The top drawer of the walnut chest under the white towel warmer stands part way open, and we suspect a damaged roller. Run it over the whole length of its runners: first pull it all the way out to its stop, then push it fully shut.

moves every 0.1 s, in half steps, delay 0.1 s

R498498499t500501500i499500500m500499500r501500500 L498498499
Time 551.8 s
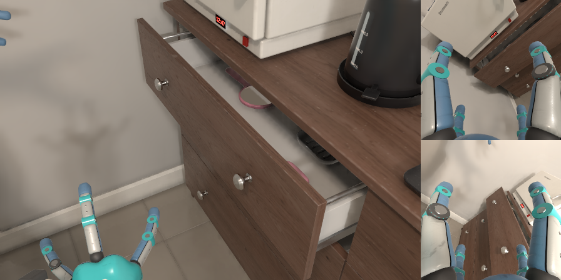C540 R458613337473506596596492528126t500427623i572500623m500572623r428500623e471674254 L396575441584529545549496413126t500573623i573500623m500427623r427500623e320608461

R502500504500502500500t500509500i491500500m500491500r509500500
R507504512498508499500t500512500i488500500m500488500r512500500
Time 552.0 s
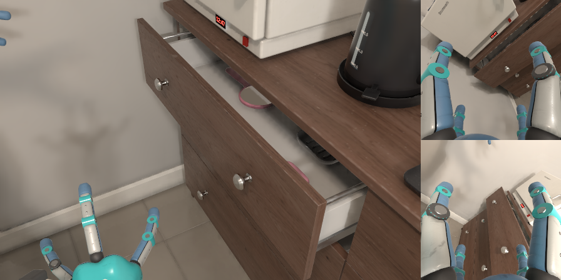C540 R458613338473507596596492527126t500430624i570500624m500570624r430500624e471674254 L396575441584529545549496413126t500573623i573500623m500427623r427500623e320608461

R513510520497514501500t500511500i489500500m500489500r511500500
R518514528496520500500t500508499i490500499m500490499r510500499e502496497
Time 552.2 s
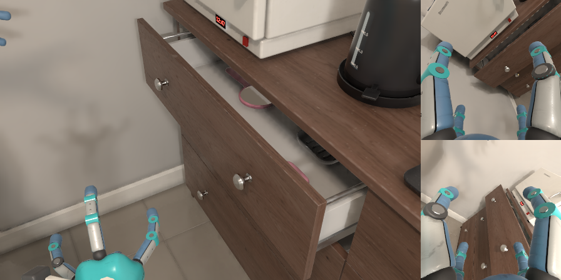C540 R459614340478508597597492522109t500439623i561500624m500561624r439500624e471674254 L396575441584529546549496413126t500573623i573500623m500427623r427500623e320608461

R523520534494524498500t500506500i489500500m500489500r511500500e519470460
R528524542494526498500t500505500i489500500m500489500r511500500e507494504
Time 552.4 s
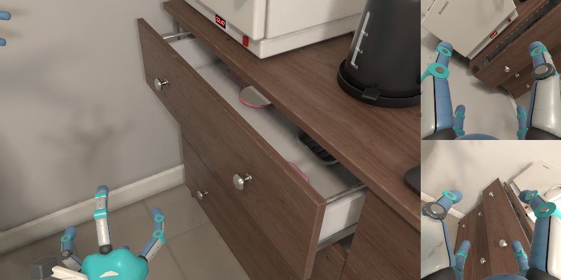C540 R462616344487510599599492514099t500443623i555500623m500555623r445500623e473671251 L396575441584529545549495413126t500573623i573500623m500427623r427500623e320608461

R532528547493532500500t500505500i488500500m500488500r512500500e470546590
R531528551493536500500t500507500i489500500m500489500r511500500e456556612
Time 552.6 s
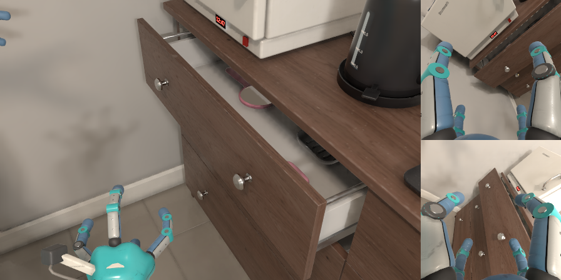C540 R466620349498512599600492503089t500446623i549500623m500549623r451500623e470676259 L396575441584529546549496413126t500573623i573500623m500427623r427500623e320608461

R532528549491536499500t500508500i489500500m500489500r511500500e470528576
R534528548491536499500t500509500i495500500m500495500r505500500
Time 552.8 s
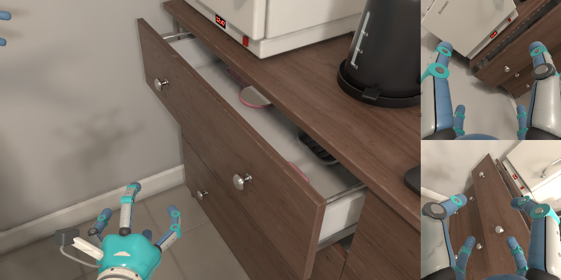C540 R470623354511515598599492490078t500451623i542500623m500542623r458500623e467679268 L396575441584529546549496413126t500573623i573500623m500427623r427500623e320608461

R535530549491536499500t500508500i495500500m500495500r505500500
R537530550493536500500t500509500
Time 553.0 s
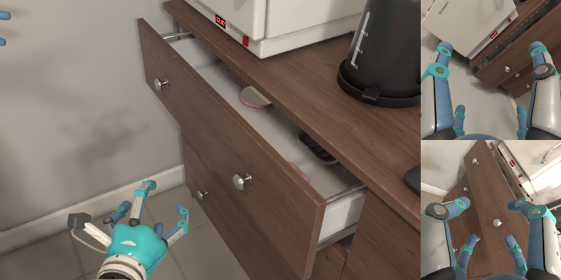C540 R474627360524519595597492478070t500456623i540500623m500540623r460500623e465680273 L396575441584529545549495413126t500573623i573500623m500427623r427500623e320608461

R537528550493534500500t500503500i492500499m500492499r508500499
R536528552491534499500t500514497i476500493m500476493r524500493
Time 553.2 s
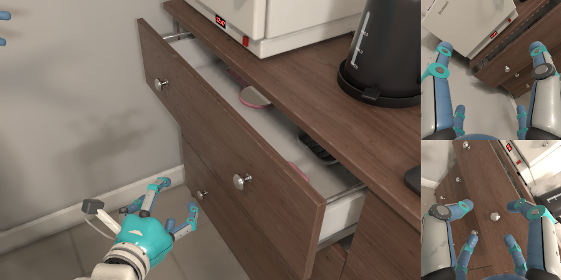C540 R478630365536521591593491466063t500460623i537500623m500537623r463500623e463680278 L396575441584529546549496413126t500573623i573500623m500427623r427500623e320608461

R537526550491536499500t500503499i496500499m500496499r504500499
R539528551491536499500t500501500i506500501m500506501r494500501
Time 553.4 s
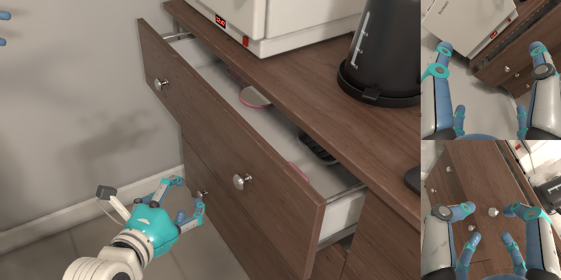C540 R483634371547524585588490454044t500467622i525500620m500525620r476500620e461680284 L396575441584529546549496413126t500573623i573500623m500427623r427500623e320608461

R540526549493534500500e488492549
R541526548493534500500e490488548
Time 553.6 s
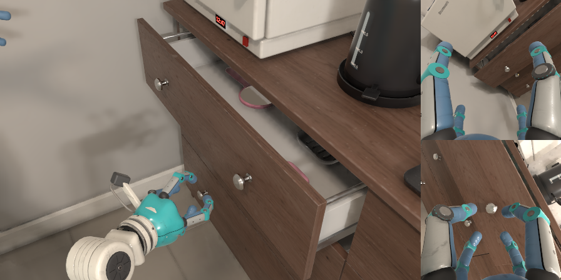C540 R487637376557527577582488443056t500464623i534500623m500534623r466500623e460679290 L396575441584529546549496413126t500573623i573500623m500427623r427500623e320608461

R539524546491534499500e489486550
R537520543494532498500i501500500m500501500r499500500e490484546
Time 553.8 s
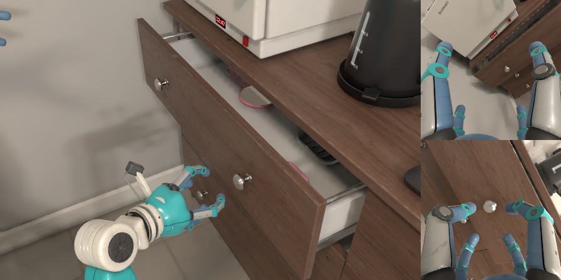C540 R492640381567529568574486434059t500463623i536500623m500536623r464500623e459678296 L396575441584529546549496413126t500573623i573500623m500427623r427500623e320608461

R533516533496526500500
R524510522496518500500
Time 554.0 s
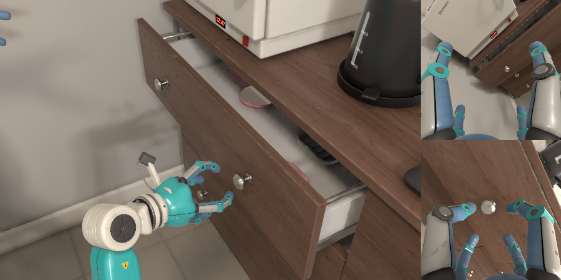C540 R496642385574530561567485427060t500463623i537500623m500537623r463500623e458676300 L396575441584529546549496413126t500573623i573500623m500427623r427500623e320608461

R515504514497510501500
R507500504498504499500
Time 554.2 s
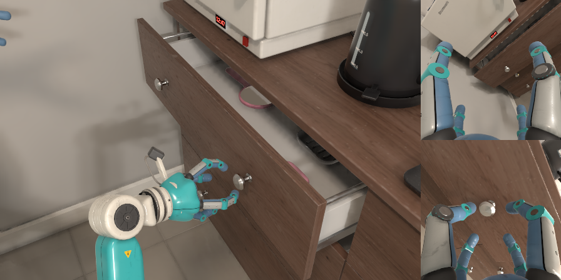C540 R498643387576531557563484424060t500463623i537500623m500537623r463500623e457675302 L396575441584529545549496413126t500573623i573500623m500427623r427500623e320608461

hold
hold
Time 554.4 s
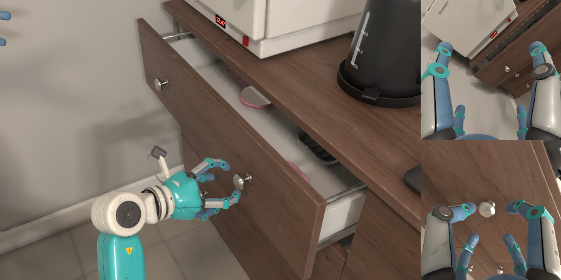C540 R498643387576531557563483424060t500463623i537500623m500537623r463500623e458675302 L396575441584529545549496413126t500573623i573500623m500427623r427500623e320608461

hold
hold
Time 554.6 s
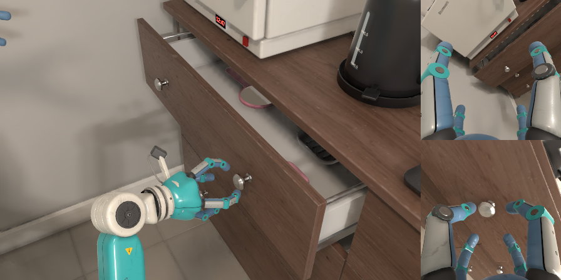C540 R498643387576531557563483424060t500463623i537500623m500537623r463500623e458675302 L396575441584529545549496413126t500573623i573500623m500427623r427500623e320608461

R498494499
hold
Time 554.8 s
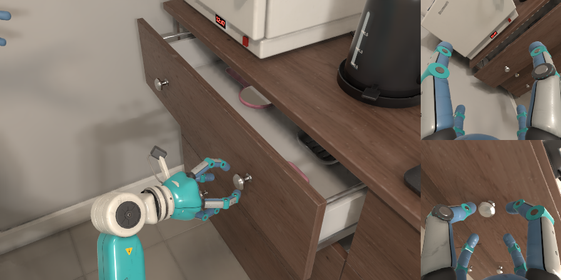C540 R498643387576531557563483424060t500463623i537500623m500537623r463500623e458675302 L396575441584529545549496413126t500573623i573500623m500427623r427500623e320608461

hold
hold
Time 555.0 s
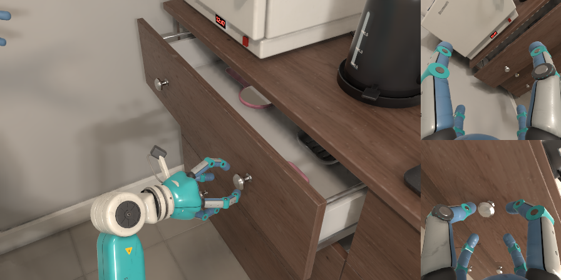C540 R498643387576531557563483424060t500463623i537500623m500537623r463500623e458675302 L396575441584529545549496413126t500573623i573500623m500427623r427500623e320608461

R509502508
R520508520
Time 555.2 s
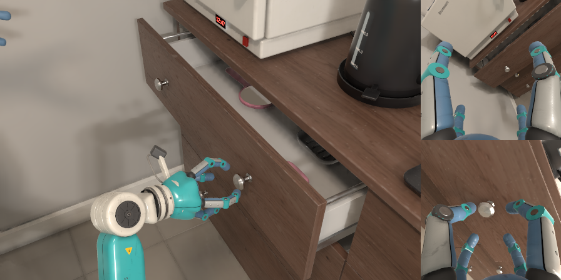C540 R499643387576531557563483424060t500463623i537500623m500537623r463500623e458675302 L396575441584529545549496413126t500573623i573500623m500427623r427500623e320608461

R529514526
R529514526
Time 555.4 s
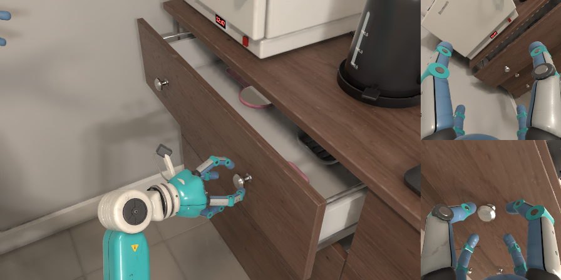C540 R502645390576531557563483424060t500463623i537500623m500537623r463500623e458674303 L396575441584529545549495413126t500573623i573500623m500427623r427500623e320608461

R525512523
R519508519e508490505
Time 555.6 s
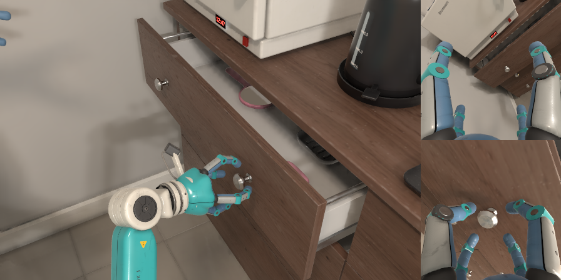C540 R505647393576531557563483424060t500463623i537500623m500537623r463500623e458673304 L396575441584529545549495413126t500573623i573500623m500427623r427500623e320608461

R512504510
R508502505
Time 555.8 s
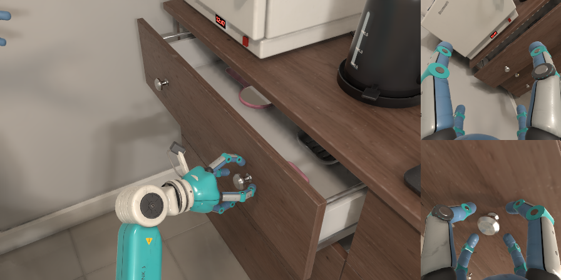C540 R507648395576531557563483424060t500463623i537500623m500537623r463500623e459672304 L396575441584529545549496413126t500573623i573500623m500427623r427500623e320608461

hold
hold
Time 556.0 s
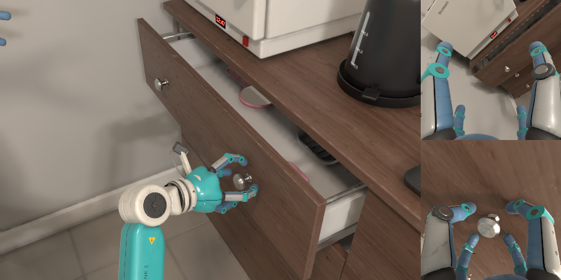C540 R507648395576531557563483424060t500463623i537500623m500537623r463500623e459672304 L396575441584529545549496413126t500573623i573500623m500427623r427500623e320608461

hold
Rt500505500i495500500m500495500r505500500
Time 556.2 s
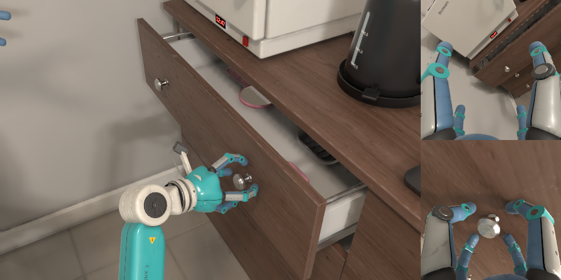C540 R507648395576531557563483424060t500463623i537500623m500537623r463500623e459672304 L396575441584529545549496413126t500573623i573500623m500427623r427500623e320608461

hold
Ri495500500m500495500r505500500
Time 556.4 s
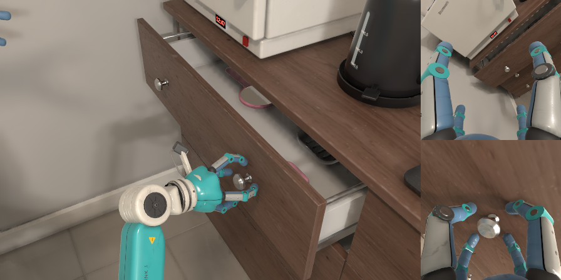C540 R507648395576531557563483424053t500467623i534500623m500534623r466500623e459672304 L396575441584529545549496413126t500573623i573500623m500427623r427500623e320608461

Rt500504500i495500500m500495500r505500500
Rt500504500i495500500m500495500r505500500
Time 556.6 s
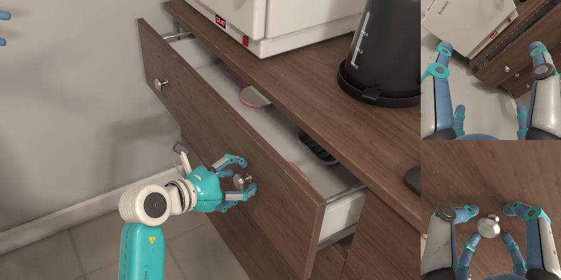C540 R507648395576531557563483424049t500469623i531500623m500531623r469500623e459672304 L396575441584529545549496413126t500573623i573500623m500427623r427500623e320608461

Rt500504500i495500500m500495500r505500500
Rt500504500i495500500m500495500r505500500
